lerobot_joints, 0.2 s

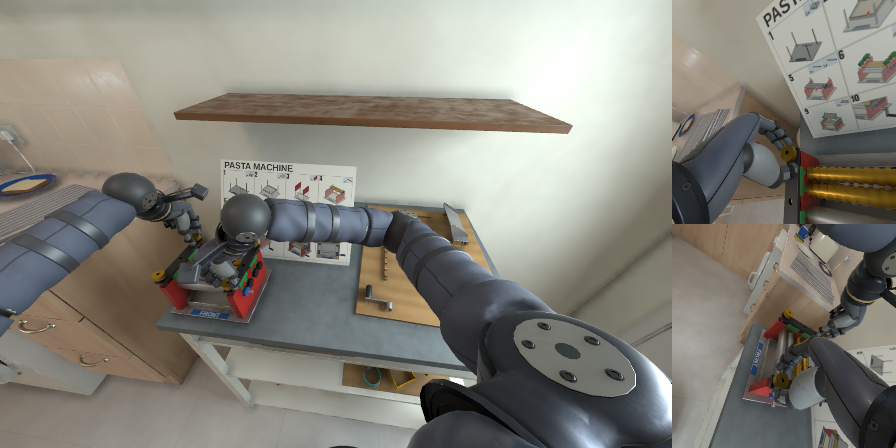R joints 70 28 -64 114 54 -84 41, 503 -14 144, 0 -1 -100, 82 57 0, 25, tips 13 26 125, 24 66 125, 6 68 125, -10 43 56, -22 42 51. L joints 85 13 -78 63 60 -67 36, 710 25 142, 0 0 -100, -96 26 0, 28, tips 16 -25 125, 25 -68 126, 6 -68 126, -10 -43 56, -22 -42 51. Torso joints 684. Base. Head -33 39. Camera 122 -47 547, 65 -43 -63, -55 -84 0
{"right_j1.pos": 69.6, "right_j2.pos": 28.3, "right_j3.pos": -63.8, "right_j4.pos": 113.9, "right_j5.pos": 54.1, "right_j6.pos": -84.3, "right_j7.pos": 41.1, "right_grip.pos": 27, "right_thumb_x.pos": 13.1, "right_thumb_y.pos": 26.4, "right_thumb_z.pos": 124.7, "right_index_x.pos": 23.6, "right_index_y.pos": 65.6, "right_index_z.pos": 124.7, "right_middle_x.pos": 6.4, "right_middle_y.pos": 68.2, "right_middle_z.pos": 125.3, "right_ring_x.pos": -10.4, "right_ring_y.pos": 42.9, "right_ring_z.pos": 55.9, "right_little_x.pos": -21.9, "right_little_y.pos": 41.8, "right_little_z.pos": 51.1, "left_j1.pos": 84.9, "left_j2.pos": 13.5, "left_j3.pos": -77.8, "left_j4.pos": 63.0, "left_j5.pos": 59.5, "left_j6.pos": -66.9, "left_j7.pos": 36.0, "left_grip.pos": 29, "left_thumb_x.pos": 16.1, "left_thumb_y.pos": -25.3, "left_thumb_z.pos": 124.6, "left_index_x.pos": 24.7, "left_index_y.pos": -67.9, "left_index_z.pos": 126.0, "left_middle_x.pos": 6.1, "left_middle_y.pos": -68.0, "left_middle_z.pos": 126.3, "left_ring_x.pos": -10.1, "left_ring_y.pos": -43.3, "left_ring_z.pos": 55.8, "left_little_x.pos": -21.9, "left_little_y.pos": -42.0, "left_little_z.pos": 51.0, "t1.pos": 684.3, "forward.pos": 0.0, "left.pos": 0.0, "turn_left.pos": 0.0, "pan.pos": -33.4, "tilt.pos": 38.8}

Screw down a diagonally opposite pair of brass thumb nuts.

{"right_j1.pos": 69.4, "right_j2.pos": 30.6, "right_j3.pos": -61.8, "right_j4.pos": 107.3, "right_j5.pos": 71.5, "right_j6.pos": -75.0, "right_j7.pos": 8.9, "right_grip.pos": 28, "right_thumb_x.pos": 14.1, "right_thumb_y.pos": 25.5, "right_thumb_z.pos": 124.7, "right_index_x.pos": 23.7, "right_index_y.pos": 67.0, "right_index_z.pos": 124.8, "right_middle_x.pos": 6.4, "right_middle_y.pos": 67.9, "right_middle_z.pos": 125.2, "right_ring_x.pos": -9.4, "right_ring_y.pos": 39.9, "right_ring_z.pos": 58.9, "right_little_x.pos": -21.9, "right_little_y.pos": 41.8, "right_little_z.pos": 54.1, "left_j1.pos": 86.2, "left_j2.pos": 7.6, "left_j3.pos": -80.1, "left_j4.pos": 59.9, "left_j5.pos": 49.2, "left_j6.pos": -79.1, "left_j7.pos": 63.6, "left_grip.pos": 30, "left_thumb_x.pos": 16.3, "left_thumb_y.pos": -24.9, "left_thumb_z.pos": 124.7, "left_index_x.pos": 24.7, "left_index_y.pos": -68.9, "left_index_z.pos": 125.0, "left_middle_x.pos": 6.1, "left_middle_y.pos": -69.0, "left_middle_z.pos": 125.3, "left_ring_x.pos": -10.1, "left_ring_y.pos": -42.3, "left_ring_z.pos": 57.8, "left_little_x.pos": -21.9, "left_little_y.pos": -41.0, "left_little_z.pos": 52.0, "t1.pos": 684.3, "forward.pos": 0.0, "left.pos": 0.0, "turn_left.pos": 0.0, "pan.pos": -33.2, "tilt.pos": 38.8}
